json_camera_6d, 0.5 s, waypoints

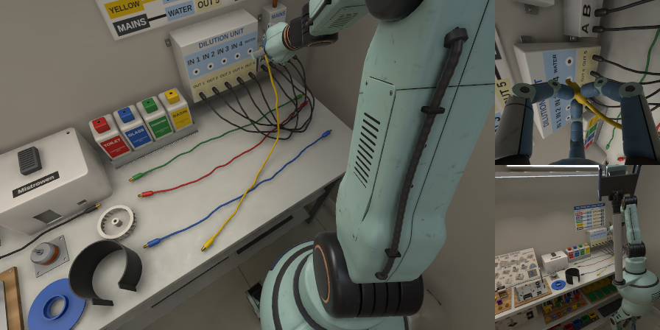R 47 -338 714, -40 -20 89, -6 98 19, 13, tips 0 -13 131, 14 6 133, -13 6 132. Base. Head -32 58. Camera 695, 0 -53 -85
{"arm": {"position": [0.047, -0.338, 0.714], "rotation": [0.913, -0.025, 0.408, -0.060, 0.979, 0.193], "gripper": 0.013, "thumb": [0.000, -0.013, 0.131], "index": [0.014, 0.006, 0.133], "middle": [-0.013, 0.006, 0.132]}, "base": [0.000, 0.000, 0.000], "head": [-0.557, 1.011]}

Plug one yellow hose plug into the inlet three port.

{"arm": {"position": [-0.041, -0.302, 0.734], "rotation": [0.778, -0.205, 0.594, 0.090, 0.972, 0.217], "gripper": 0.000, "thumb": [0.000, -0.012, 0.132], "index": [0.001, 0.004, 0.125], "middle": [-0.001, 0.002, 0.123]}, "base": [0.000, 0.000, 0.000], "head": [-0.556, 1.011]}
